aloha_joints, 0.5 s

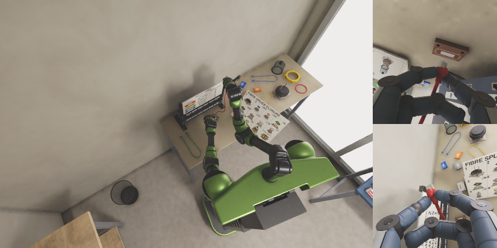R joints -15 46 109 -23 -84 151, 720 -186 1399, 51 -50 -70, -86 -35 -38, 0, tips 0 -14 147, 12 8 143, -12 -22 97. L joints -23 27 61 -18 -41 -90, 717 -95 939, 33 -64 -69, 78 60 -18, 0, tips 0 17 147, 12 -4 140, -12 21 97. Torso joints 728. Base. Camera -32 371 2552, 43 -11 -89, -34 -94 -5
[-0.404, 0.478, 1.069, -0.315, -0.715, -1.571, 0.00, 0.000, 0.017, 0.147, 0.012, -0.004, 0.140, -0.012, 0.021, 0.097, -0.256, 0.807, 1.898, -0.402, -1.469, 2.633, 0.00, 0.000, -0.014, 0.147, 0.012, 0.008, 0.143, -0.012, -0.022, 0.097, 0.728, 0.000, 0.000, 0.000]

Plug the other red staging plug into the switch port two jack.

[-0.402, 0.450, 1.103, -0.346, -0.667, -1.595, 0.00, 0.000, -0.004, 0.140, 0.012, 0.020, 0.123, -0.012, 0.022, 0.097, -0.257, 0.805, 1.884, -0.363, -1.465, 2.600, 0.00, 0.000, 0.000, 0.142, 0.012, -0.014, 0.130, -0.012, -0.022, 0.097, 0.728, 0.000, 0.000, 0.000]
